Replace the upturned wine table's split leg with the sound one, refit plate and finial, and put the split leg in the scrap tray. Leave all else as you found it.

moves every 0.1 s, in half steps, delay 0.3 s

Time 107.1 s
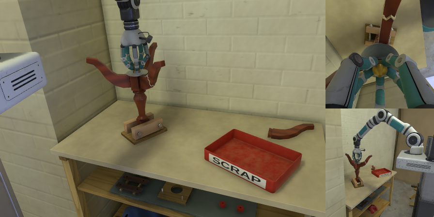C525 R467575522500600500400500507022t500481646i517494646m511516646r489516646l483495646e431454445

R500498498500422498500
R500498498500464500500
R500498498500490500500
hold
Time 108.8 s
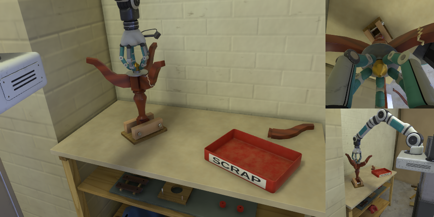C525 R467575522500600501414501449036t500474646i523492646m515521646r485521646l476493646e431454445

R500498498500606502500
R500498498500606502500
R500498496500606500500
R500498498500606500500
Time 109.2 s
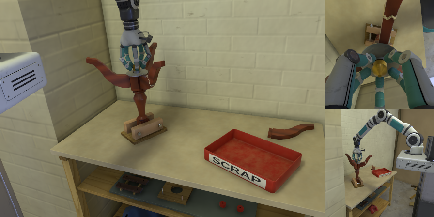C525 R467574522500600500403500524038t500473647i525492647m516522647r484522646l474492647e431454445

R500498498500606500500
R502498498500606500500
R500498498500606500500
R500498498502606500500
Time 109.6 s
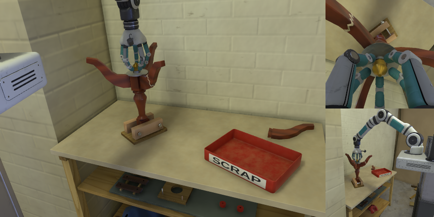C525 R467574522500600500449500586038t500473647i525492647m516522647r484522646l475492647e431454445

R500498496502606500500
R500498496500606500500
R500498498500606502500
R500498500500606502500
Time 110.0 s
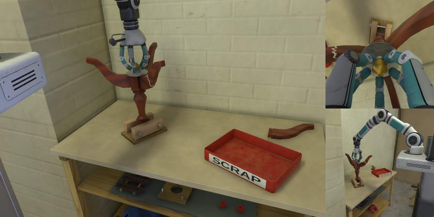C525 R467574522500600501525499597038t500473647i525492647m516522647r484522646l475492647e431454445

R502498498500606500500
R500498496500606500500
R500498496502606500500
R500498498502606500500
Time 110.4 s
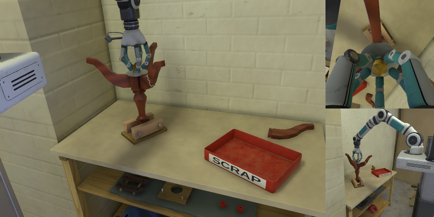C525 R467574522500600500586500551038t500473647i525492647m516522647r484522646l475492647e431454445

R500498498500606500500
R500498498500606500500
R500498498500606500500
R500498498500606500500
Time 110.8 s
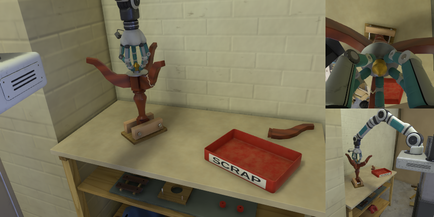C525 R467574522500600501597500475038t500473647i525492647m516522647r484522646l475492647e431454445

R500498498502606500500
R500498498502606500500
R500498498500606502500
R500498498500594502500
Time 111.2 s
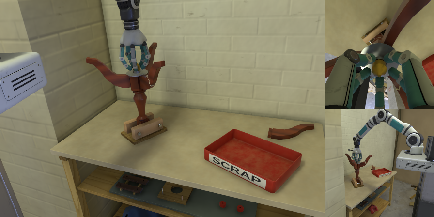C525 R467574522500600500551500414038t500473647i525492647m516522647r484522646l475492647e431454445

R500498498500554500500
hold
R500498498500502500500
hold
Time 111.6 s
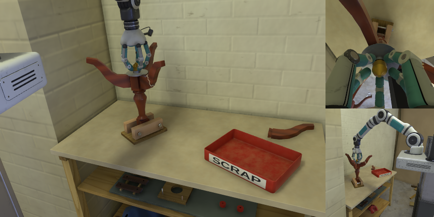C525 R467574522500600500482500402038t500473647i525492647m516522647r484522646l475492647e431454445

Rt500502500i497501500m499498500r501498500l503501500
Rt500505500i495502500m497496500r503496500l505501500
Rt500505500i495502500l505501500
R500498496500498500500t500505500i495502500m497496500r503496500l505502500
Rt500505500i494502500m497496500r503496500l505502500
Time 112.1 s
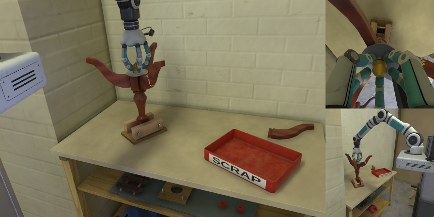C525 R467574522500600500480500402036t500474647i524492647m515521647r484521647l476492647e431454445

Rt500505500i499500500m497496500r503496500l501500500
R500498498500486500500t500502499i496501498m498498499r502498499l504501498
R500500498500446500500t500513492i479507487m488484488r512484488l521507487
R500500498500410500500t500524484i466511475m481473476r521472476l534512475
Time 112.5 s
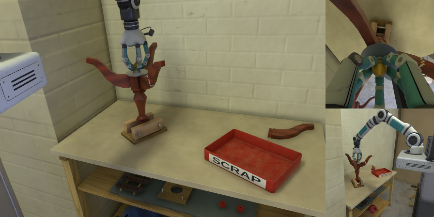C525 R467574522500600500481500402026t500480647i520494648m512517647r487517647l479493648e431454445

R500498498500396500500t500530479i460513466m477467467r525467467l540514466
R500496496502394500500r525468467
R500496496502394500500t500528480l539512467
R502496496500394498500
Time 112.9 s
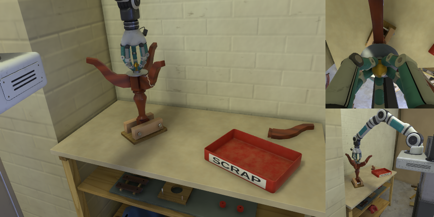C525 R467575522500600500526500403022t500482646i518494646m511515646r487515646l481494646e431454445

R502496496500394498500r525469468
R502496496500394500500
R502496496500394500500
R502496498500394500500
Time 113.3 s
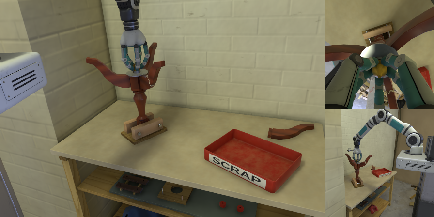C525 R467575522500600500587500450021t500482646i517493646m511515646r487515646l482494646e431454445

R502496498500394500500
R502496498500394500500
R502496498500394500500
R502496498500392500500
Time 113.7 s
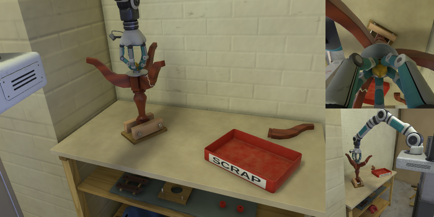C525 R467575522500600500597500526021t500482646i517493646m511515646r487515646l482494646e431454445

R502496498502392500500i463515467r526469468l539511468
R502496498502394498500
R502496498500394498500
R502496500500394500500
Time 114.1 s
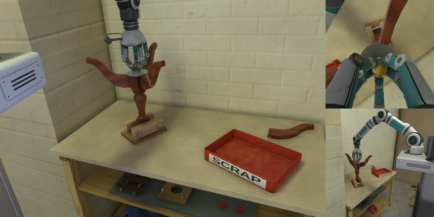C525 R467575522500600500549500587021t500482646i517493646m511515646r487515646l482494646e431454445

R502498500500394500500
R502498500500394500500
R502498500500394500500
R502498500502394500500
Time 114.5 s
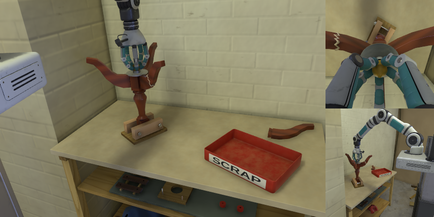C525 R467575521500600500474500596021t500482646i517494646m511515646r488515646l482494646e431454445

R500498500502392498500
R500498500500392498500
R500498500500394500500r526470467l539510468
R500498498500394500500
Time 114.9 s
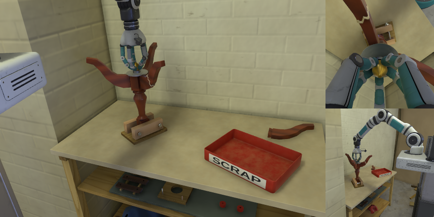C525 R467575521500600501413500549021t500482645i517494646m511515646r488515646l482494646e431454445

R500498498500394500500
R500498498500394500500
R500498498502396500500
R500498498502428500500
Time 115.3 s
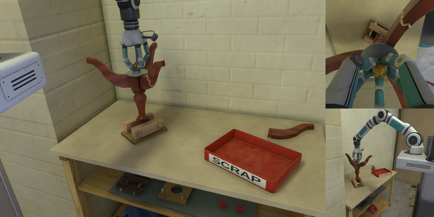C525 R467574522500600500404500473021t500482646i517494646m511515646r488515646l482494646e431454445

hold
R500498498500494500500
hold
hold
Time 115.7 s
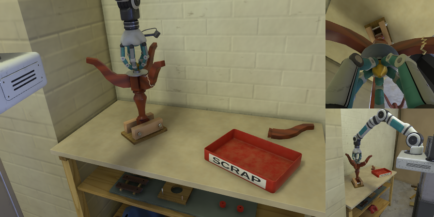C525 R467574522500600501437500423021t500482646i517494646m511515646r488515646l482494646e431454445

R500498498500502500500t500524484i467513473m480471474r523473473l534509474
Rt500511494i485507491m491486491r512488491l516504491
Rt500499500i499500500m499500500r500499500l501500500
Ri500499500m500501500r499500500l499500500
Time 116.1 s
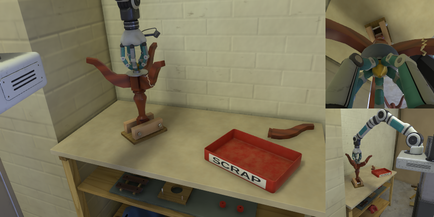C525 R467574522500600500437500422021t500482646i517494646m511515646r488515646l482494646e431454445

R500498498500502500500
R500500498500510500500t500500499i500500499m500500499r500500499l500500499
R500500498500544500500t500498499i501500499m501501499r500501499l499499499
R500498498500582500500t500495499i506499499m503504499r498504499l496498499
R500498496500602500500t500494501i506499500m503505500r498505500l495497500
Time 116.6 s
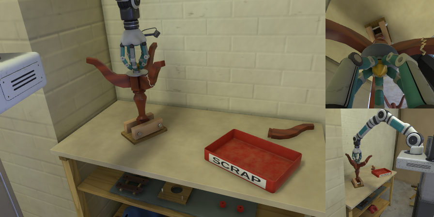C525 R467574522500600500436500423026t500480646i520493647m512517647r486517647l479494647e431454445

R500498496502606500500t500496501m503504500r499503500l496498500
R500498498502606500500i502499501m501502501r500501501l498499501
R500498498500606500500
R500498498500606500500
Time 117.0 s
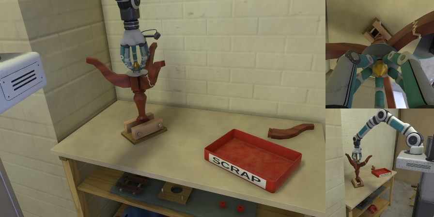C525 R467574522500600500407500464034t500476645i524492646m515520646r485520646l476492646e431454445

R500498498500608500500m500499500
R500498498500608500500
R500498498500606502500
R500498498500606502500
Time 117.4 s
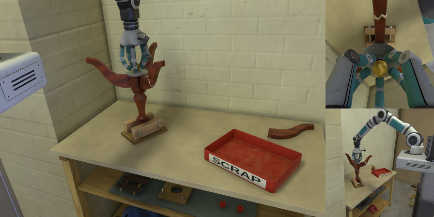C525 R467575522500600500409500541037t500474646i526491647m516522647r484521647l474491647e431454445

R500498498500606500500
R500498498500606500500
R500498498500606500500
R500498498500606500500
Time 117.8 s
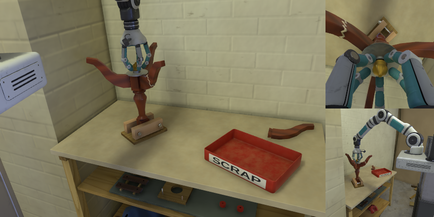C525 R467574522500600500465500594037t500474646i526491647m516522646r485521647l474491647e431454445

R500498496502606500500
R500498496502606500500
R500498498500606502500
R500498500500606502500
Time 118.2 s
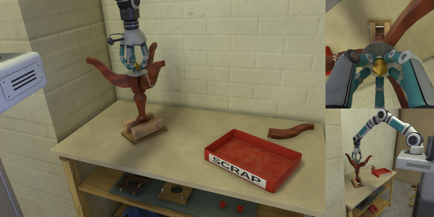C525 R467574522500600500541500591037t500474646i526491647m516522646r485521647l474491647e431454445

R500498498500606500500
R500498496500606500500
R500498496500606500500
R500498498500606500500
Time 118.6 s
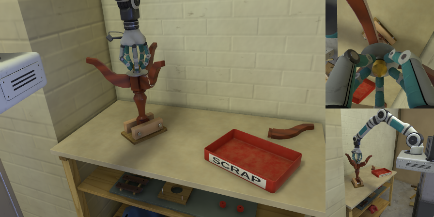C525 R467574522500600500594500535037t500474646i526491647m516522646r485521647l474491647e431454445

R500498498500606500500
R500498498502606500500
R500498498502608500500
R500498498500608500500
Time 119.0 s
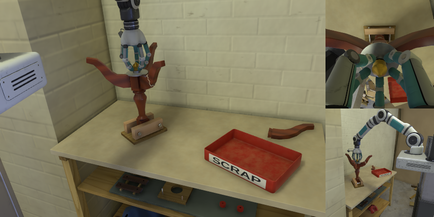C525 R467574522500600500591500458037t500474646i526491647m516522646r485521647l474491647e431454445

R500498498500606500500
R500498498500604500500
R500498498500578500500
R500498498500538500500
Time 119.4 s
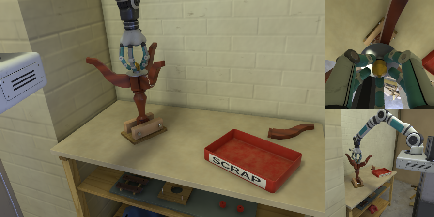C525 R467574522500600500534500406037t500474646i526491647m516522646r485521647l474491647e431454445

hold
hold
Ri499501500l501500500
R500496496t500503501i495502500m498497501r503497500l504502500
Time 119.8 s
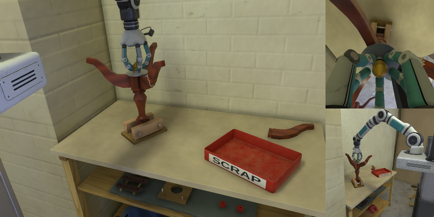C525 R467574522500600500479500402037t500474646i526491647m516522646r485521647l474491647e431454445

R500494496t500504501i494502500m497496501r503496500l505502500
R500494498500498500500t500505500i494502500m497496500r503495500l505502500
Rt500506499i494502499m496495499r503495499l506502499
Rt500506499i494502499m496495499r503495499l506502499
R500500498502492500500t500501500i497501499m498498499r502498499l502501499
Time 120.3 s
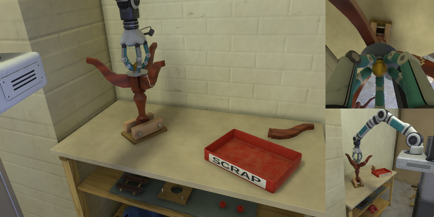C525 R467574522500600500479500402032t500476647i522493647m515520647r486519647l477493647e431454445

R500500498502454500500t500512494i482506490m489485490r511485490l517506490
R500500498500416500500t500522485i468510476m481473476r520473476l531510477
R500498498500398500500t500529478i460512465m476467466r525467466l539513466
R500498498500394500500t500528480m477468468l537514468
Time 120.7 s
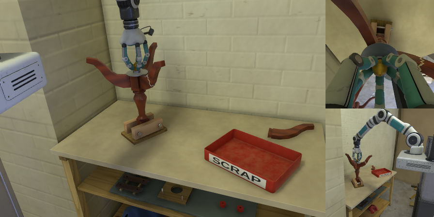C525 R467574522500600500482500402026t500480647i519494648m513517648r488517647l480493647e431453445

R500496496500394500500i462510468l536515469
R502496496500394500500
R502496496500392500500t500527481
R502496496500392500500
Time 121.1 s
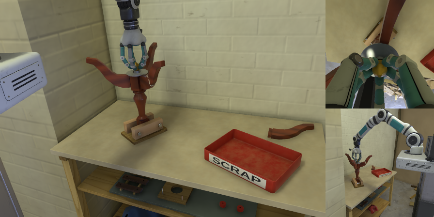C525 R467574522500600500549500413022t500482645i517496646m511515646r488515646l482493646e431454445

R502496496500394500500
R502496498500394500500i461509467l536516469
R502496498500394500500
R502496498500394500500
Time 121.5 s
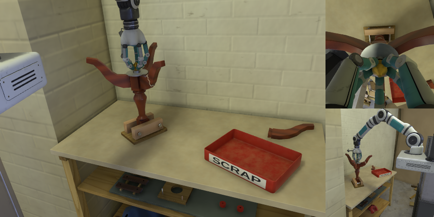C525 R467574522500600500596500474022t500482645i517496646m511515646r488515646l482493646e431454445

R502496498500394500500
R502496498502392500500
R502496498502392500500
R502496498500394498500i461508467l535517469
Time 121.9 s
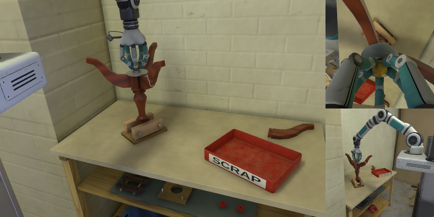C525 R467574522500600500587500549022t500482645i517496646m512515646r488515646l482493646e431454445

R502496498500394498500
R502496500500394500500
R502496500500394500500
R502498500500392500500
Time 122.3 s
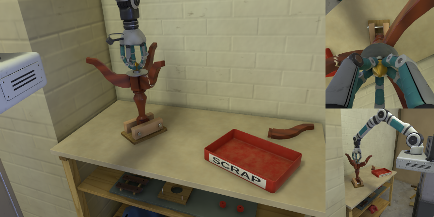C525 R467574522500600500526500597022t500482645i517496646m512515646r489515646l482494646e431453445

R502498500500392498500
R502498500500394498500m475470469r524468467
R500498498500394500500
R500498498500394500500
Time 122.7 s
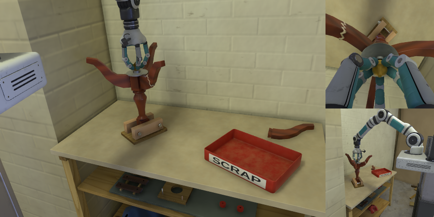C525 R467574521500600500450500586022t500482645i517495646m512515646r489516646l482494645e431454445

R500498498502394500500
R500498498502392500500
R500498498500392500500
R500498498500394498500
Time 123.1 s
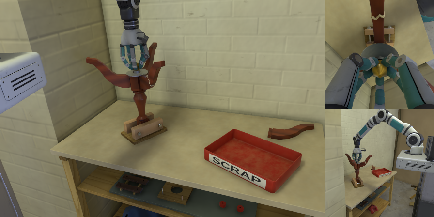C525 R467574522500600500403500525022t500482645i517495646m512515646r489516646l482494645e431454445

R500498498500394498500
R500498498500420500500
R500498498500464500500
R500498498502492500500
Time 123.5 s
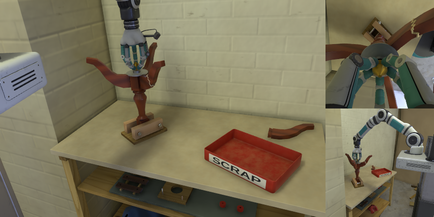C525 R467574522500600500414500449022t500482645i517495646m512515646r489516646l482494646e431454445

Ri461507467l535517470
R500498498500500500500t500525482i462509468m476471471r524469469l534515471
Rt500513493i479504488m487484489r513483488l518509489
Rt500499500i499500500m500499500r500499500l501500500
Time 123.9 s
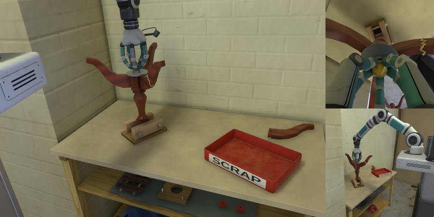C525 R467574522500600500438500422022t500482645i517495646m512515646r489516646l482494646e431454445

Ri501500500m500501500r500501500l499500500
R500500498500502500500
Rt500500499i500500499m500500499r500500499l500500499
R500500496500502500500t500499499i500499499m500500499r500500499l499500499
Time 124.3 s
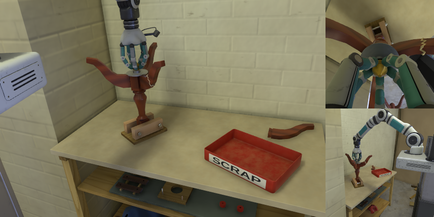C525 R467574522500600500438500422024t500481646i518495647m512516646r488516646l481493646e431454445

R500498496502528500500t500495499i504498499m502503499r497503499l496499499
R500498498502570500500t500494500i506497500m502504500r496504500l495499500
R500498498500598500500t500495501m502504500
R500498498500606500500t500498501m501502501r499502501l498499501
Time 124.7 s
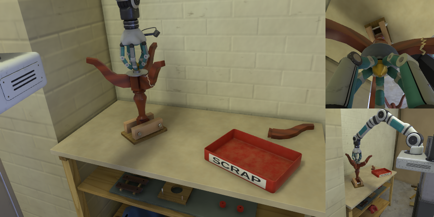C525 R467574522500600500437500423027t500479645i520495646m514517646r487518646l479493646e431454445

R500498498500606500500i501499501
R500498498500606500500t500500501l500500501
R500498498500606500500
R500498498502606502500i499500500
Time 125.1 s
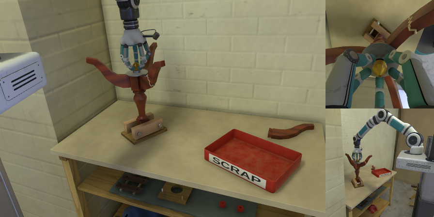C525 R467574522500600500403500475037t500473646i525492646m516521646r484521646l475492646e431454445

R500498498502606502500
R500498498500606500500
R500498498500606500500
R500498498500606500500
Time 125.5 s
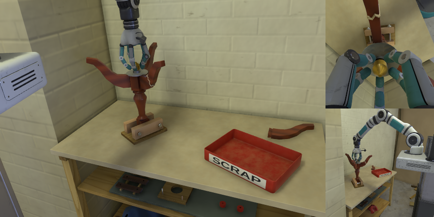C525 R467574522500600501414500551037t500473647i526491647m516521647r484522647l475492647e431453445

R502498496500606500500
R500498498500606502500
R500498498500606502500
R500498498500606500500
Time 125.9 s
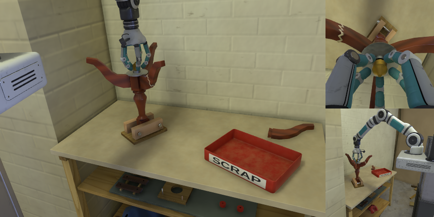C525 R467574522500600500475500597037t500473647i525492647m516521647r484522647l475492647e431453445

R500498496500606500500
R500498496500606500500
R500498498500606500500
R500498498502606500500
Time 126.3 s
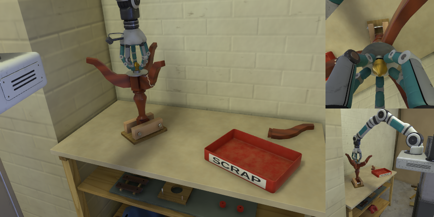C525 R467574522500600500551500586037t500473647i525492647m516521647r484522647l475492647e431454445

R500498498502606500500
R500498498500608500500
R500498498500608500500
R500498498500606500500
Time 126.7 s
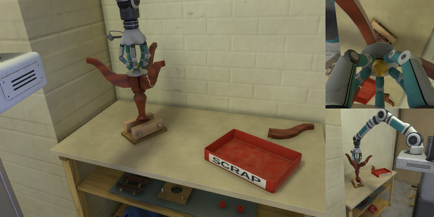C525 R467574522500600500597500525037t500473647i525492647m516521647r484522647l475492647e431454445

R500498498502606500500
R500498498502606500500
R500498496500606502500
R500498498500606502500
